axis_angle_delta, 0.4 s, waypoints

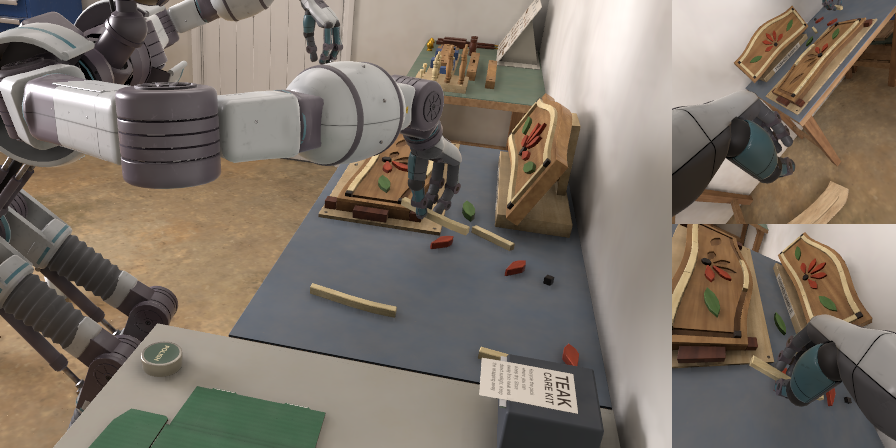R 775 -85 83, -2 -1 -100, 64 77 -2, 10, tips 22 44 152, 34 74 154, 9 75 153. L 454 682 175, 0 0 -100, -86 51 0, 19, tips 21 -38 154, 34 -77 155, 9 -77 155. Camera 721 -1272 609, -9 89 -44, 99 12 6

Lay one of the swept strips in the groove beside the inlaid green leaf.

right position: -0.8 7.1 0.0; rotation: 0.04 0.00 -1.00 27.1; gripper: 0.0; thumb: 0.0 0.4 -0.1; index: -0.1 -0.3 0.0; middle: 0.0 -0.3 -0.1
left position: 0.1 -0.1 0.1; rotation: 0.46 -0.89 0.07 0.3; gripper: 1.9; thumb: 0.0 0.0 0.0; index: 0.0 0.0 0.0
